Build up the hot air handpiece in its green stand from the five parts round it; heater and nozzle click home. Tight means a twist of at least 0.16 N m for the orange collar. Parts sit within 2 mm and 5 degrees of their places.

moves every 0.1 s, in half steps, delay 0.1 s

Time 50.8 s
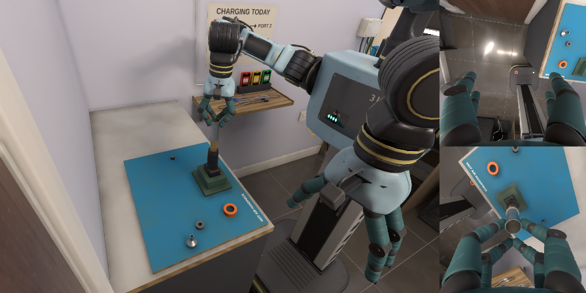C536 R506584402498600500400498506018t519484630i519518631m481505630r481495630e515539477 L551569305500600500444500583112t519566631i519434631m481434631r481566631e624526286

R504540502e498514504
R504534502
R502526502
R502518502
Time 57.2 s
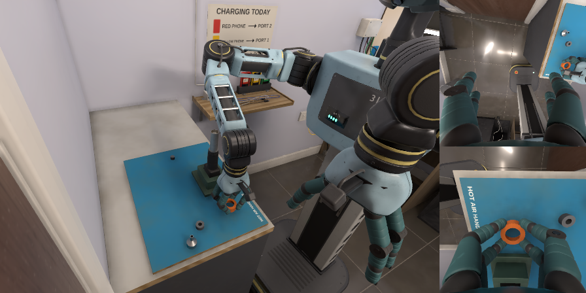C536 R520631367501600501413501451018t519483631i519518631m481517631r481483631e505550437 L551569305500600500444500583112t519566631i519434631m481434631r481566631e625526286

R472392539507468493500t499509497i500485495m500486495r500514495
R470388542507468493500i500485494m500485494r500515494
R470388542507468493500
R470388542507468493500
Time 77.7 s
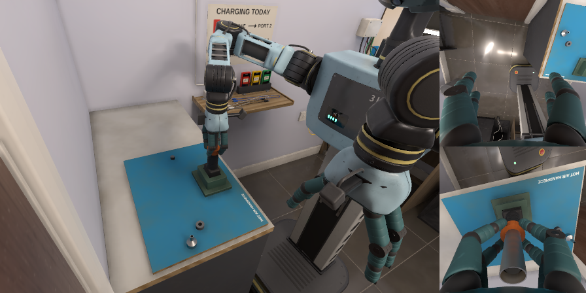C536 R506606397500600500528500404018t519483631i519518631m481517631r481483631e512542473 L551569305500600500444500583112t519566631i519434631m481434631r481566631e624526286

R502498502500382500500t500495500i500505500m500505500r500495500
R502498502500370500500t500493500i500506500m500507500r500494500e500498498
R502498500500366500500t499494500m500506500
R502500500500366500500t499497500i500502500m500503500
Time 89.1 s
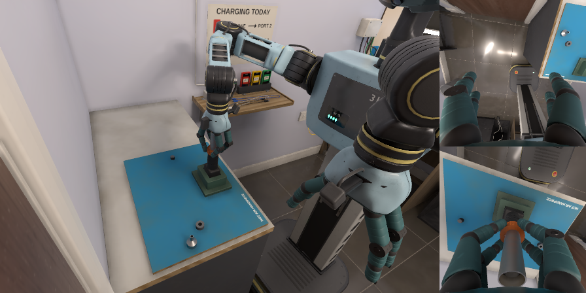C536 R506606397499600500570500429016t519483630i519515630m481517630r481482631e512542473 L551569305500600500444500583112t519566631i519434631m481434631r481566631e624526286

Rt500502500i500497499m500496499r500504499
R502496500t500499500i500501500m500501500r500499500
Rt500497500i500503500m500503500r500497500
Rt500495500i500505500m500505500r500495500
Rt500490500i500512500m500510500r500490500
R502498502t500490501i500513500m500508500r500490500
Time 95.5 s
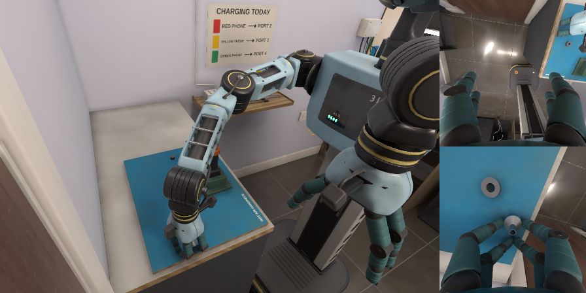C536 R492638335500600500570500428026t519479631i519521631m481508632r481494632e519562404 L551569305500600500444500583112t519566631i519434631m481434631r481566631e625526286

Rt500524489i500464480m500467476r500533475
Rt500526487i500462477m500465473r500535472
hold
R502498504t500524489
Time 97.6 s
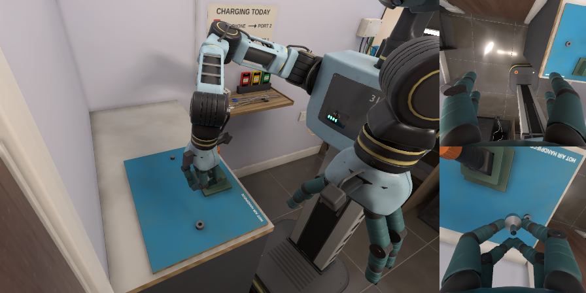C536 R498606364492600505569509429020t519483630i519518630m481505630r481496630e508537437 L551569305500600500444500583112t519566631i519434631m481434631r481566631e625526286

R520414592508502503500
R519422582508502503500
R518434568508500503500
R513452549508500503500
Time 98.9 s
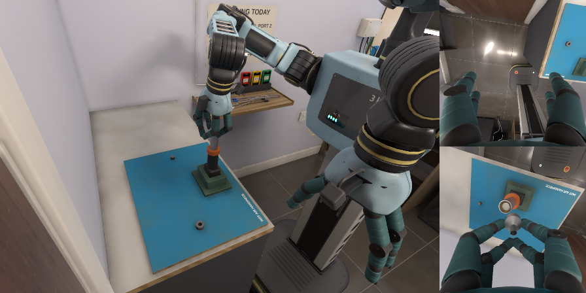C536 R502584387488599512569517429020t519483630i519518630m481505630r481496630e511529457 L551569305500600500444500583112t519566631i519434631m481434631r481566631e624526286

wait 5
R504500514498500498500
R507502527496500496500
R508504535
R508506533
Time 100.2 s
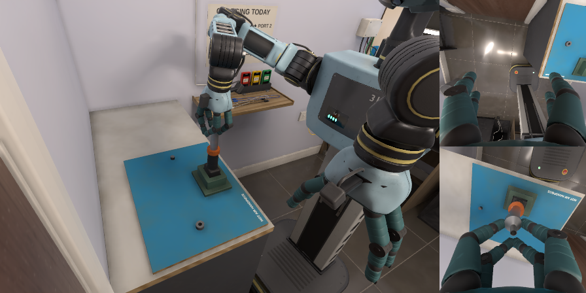C536 R503587393490599510569514429020t519483629i519518630m481505630r481496630e512531464 L551569305500600500444500583112t519566631i519434631m481434631r481566631e624526286

R502504502
R500502502
R500502502
R500502502498500496500
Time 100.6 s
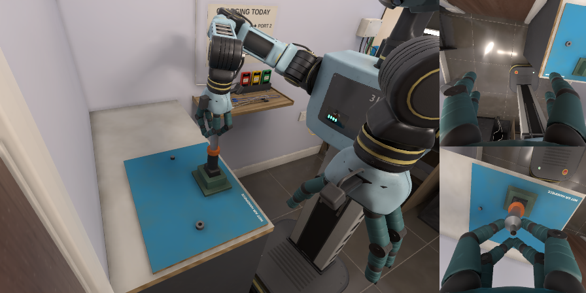C536 R503587393490599510569514429020t519483629i519518630m481505630r481496630e512532464 L551569305500600500444500583112t519566631i519434631m481434631r481566631e624526286

R500502504491500491500
R500502504487500487500
R499504506482500484500
R498504504482500484500
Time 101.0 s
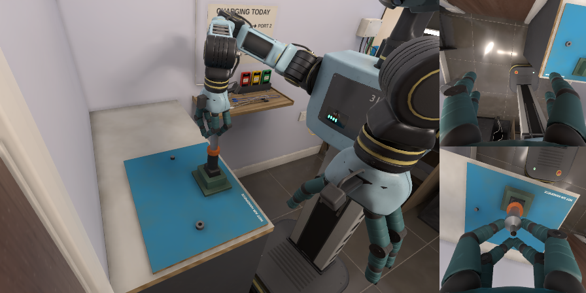C536 R503588394496600505570507428020t519483629i519518630m481505630r481496630e512534467 L551569305500600500444500583112t519566631i519434631m481434631r481566631e624526286

R498504504487500489500
hold
hold
hold
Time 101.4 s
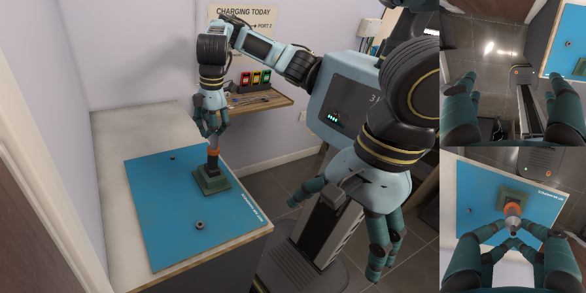C536 R502588394502600498570497428019t519483629i519518630m481505630r481496630e513536471 L551569305500600500444500583112t519566631i519434631m481434631r481566631e624526286

R502508502
R502514502
R502518502
R502518502500500500500
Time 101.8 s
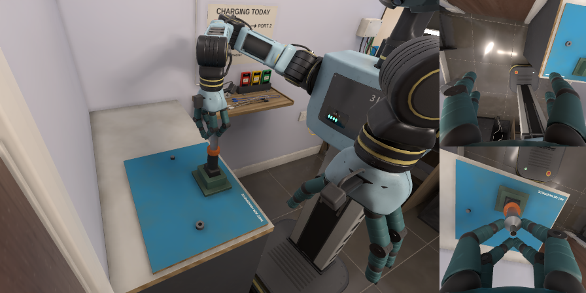C536 R502590394502600498570497428019t519483629i519518630m481505630r481496630e513537471 L551569305500600500444500583112t519566631i519434631m481434631r481566631e624526286

R502518502
R500518500
hold
R500508502
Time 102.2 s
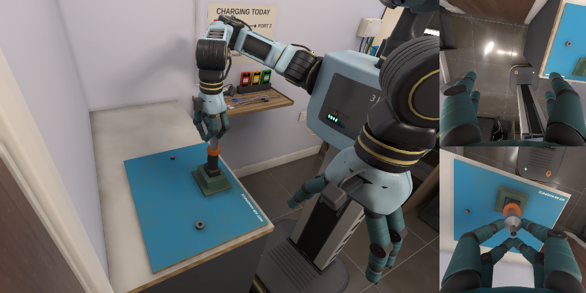C536 R502591394503600498570497428019t519483629i519518630m481505630r481496630e512537470 L551569305500600500444500583112t519566631i519434631m481434631r481566631e624526286

R502502502
R500496502
R500492502e502492498
R502488502e502492500
Re502490498
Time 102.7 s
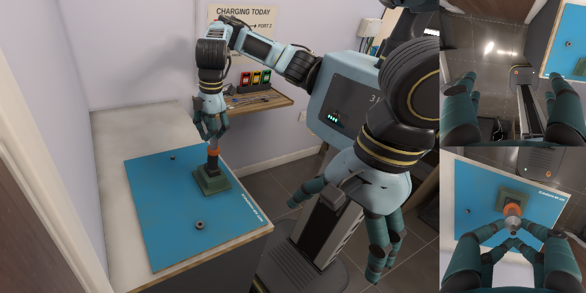C536 R502591394503600498570497428019t519482629i519518630m481505630r481496630e513537471 L551569305500600500444500583112t519566631i519434631m481434631r481566631e624526286

hold
hold
R502496500
hold
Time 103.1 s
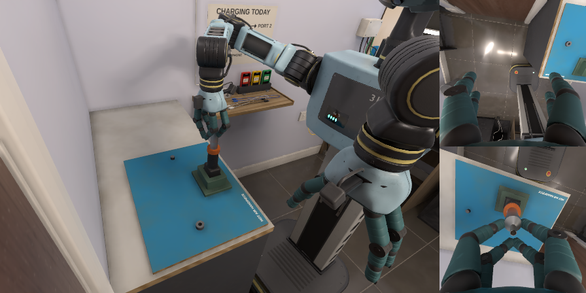C536 R502590394502600498570497428019t519482629i519518630m481505630r481496630e513536471 L551569305500600500444500583112t519566631i519434631m481434631r481566631e625526286

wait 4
R502504500
R502508500t500518493i500470484m500473482r500527481
Rt500506498i500489496m500490495r500510495
Rt500499500i500501500m500501500r500499500
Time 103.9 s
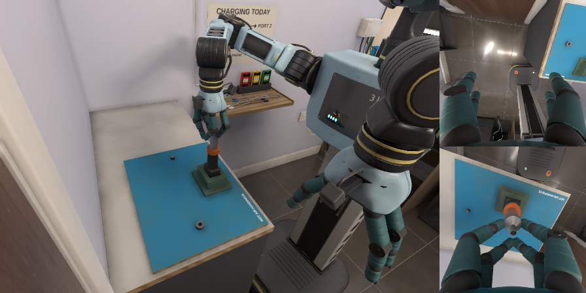C536 R502590394502600498570497428020t519482630i519518630m481506630r481496630e513536471 L551569305500600500444500583112t519566631i519434631m481434631r481566631e625526286

R502498502t500497500i500503500m500503500r500497500
Rt500495500i500505500m500505500r500495500
Rt500487500i500512500m500519500r500479500
Rt500489501m500519500
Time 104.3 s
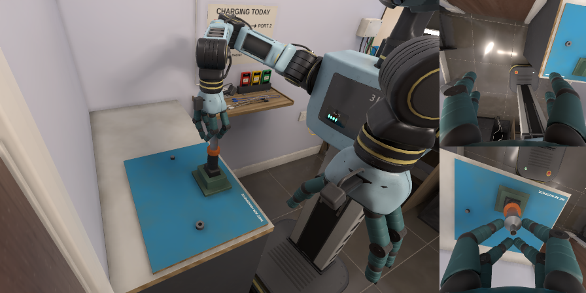C536 R502591394502600498570497428027t519479630i519522630m481509631r481493631e513536471 L551569305500600500444500583112t519566631i519434631m481434631r481566631e625526286

Rt500496501i500505500m500515500r500484500
Ri500499500r500492500
hold
Rm500502500
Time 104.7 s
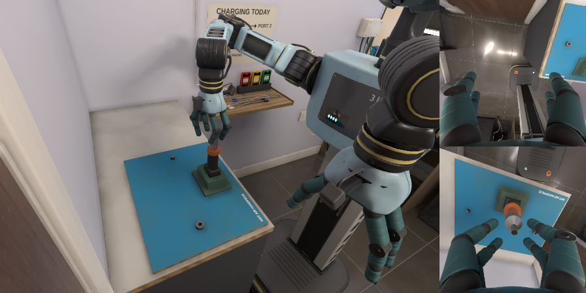C536 R502591394502600498570497428043t519470631i519530631m481527631r481473631e513536471 L551569305500600500444500583112t519566631i519434631m481434631r481566631e624526286

R504500500
hold
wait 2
R502480500
R502460500
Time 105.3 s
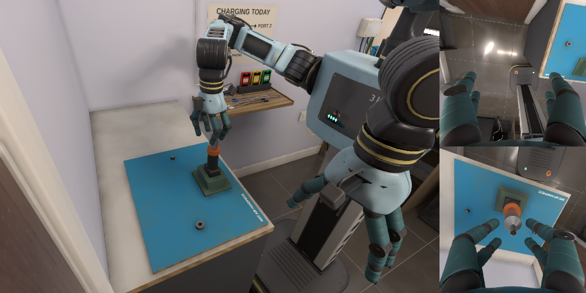C536 R502591394502600498570497428041t519471631i519528631m481529631r481472631e513536471 L551569305500600500444500583112t519566631i519434631m481434631r481566631e624526286

R502432500
R502414502
R502404502
R502406502
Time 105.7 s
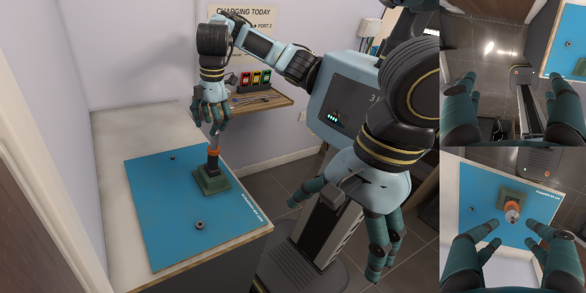C536 R502581394502600498570497428041t519471631i519528631m481529631r481472631e513534470 L551569305500600500444500583112t519566631i519434631m481434631r481566631e624526286

R502424500
R504446500
R504470500
hold
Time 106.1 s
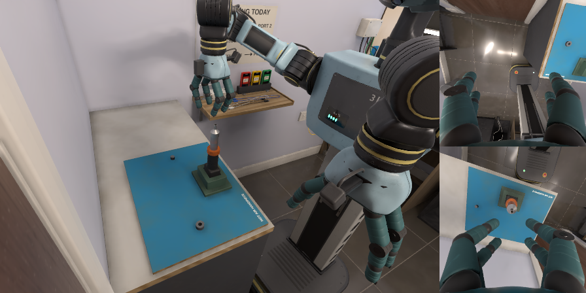C536 R502567394502600498570497428041t519471631i519528631m481529631r481472631e514529468 L551569305500600500444500583112t519566631i519434631m481434631r481566631e624526286

hold
R502500502
hold
hold
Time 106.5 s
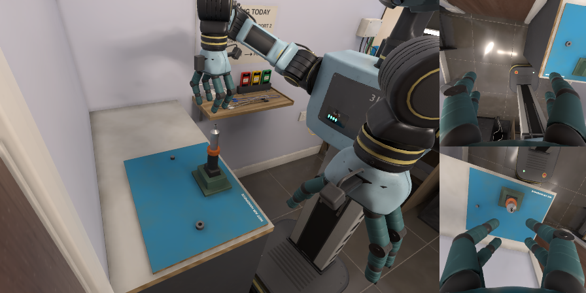C536 R503565394502600498570497428041t519471631i519528631m481529631r481472631e514529468 L551569305500600500444500583112t519566631i519434631m481434631r481566631e624526286

hold
hold
hold
hold
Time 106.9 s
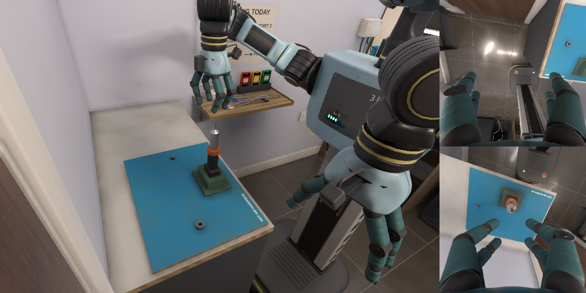C536 R503566394502600498570497428041t519471631i519528631m481529631r481472631e514529468 L551569305500600500444500583112t519566631i519434631m481434631r481566631e624526286

hold
hold
hold
hold
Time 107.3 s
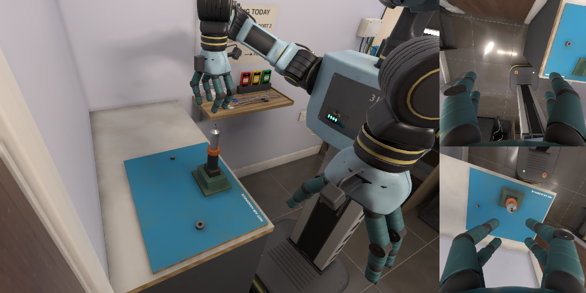C536 R503566394502600498570497428041t519471631i519528631m481529631r481472631e514529468 L551569305500600500444500583112t519566631i519434631m481434631r481566631e624526286

done
